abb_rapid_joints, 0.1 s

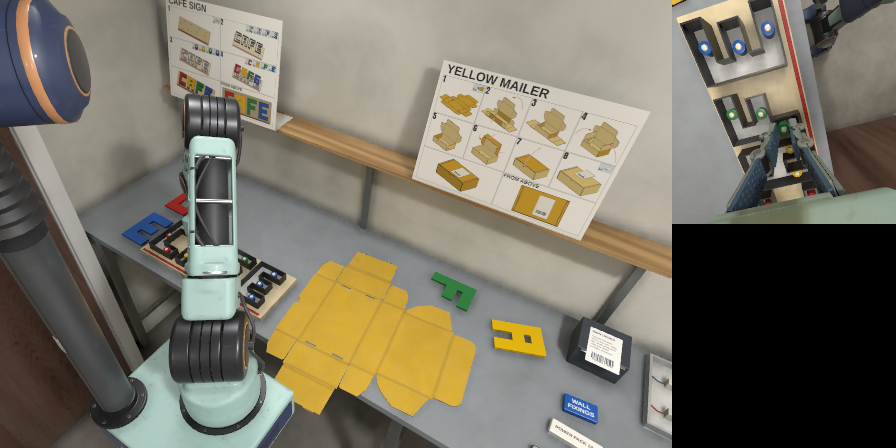R joints -35 45 17 103 -21 36 -26, 359 369 853, 0 0 -100, -100 0 0, 19. Torso joints 394. Base. Camera -203 -332 1760, 66 36 -66, 52 -85 5
MoveAbsJ [-35.3,45.1,16.8,102.7,-20.6,35.6,-25.7], vmax, fine, tool0;
g_MoveTo 18.6;
Set_torso [394.5];
Set_base [0.0,0.0,0.0];

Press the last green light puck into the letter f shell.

MoveAbsJ [-35.7,45.8,16.5,102.7,-20.8,34.9,-25.3], vmax, fine, tool0;
g_MoveTo 8.8;
Set_base [0.0,0.2,0.0];
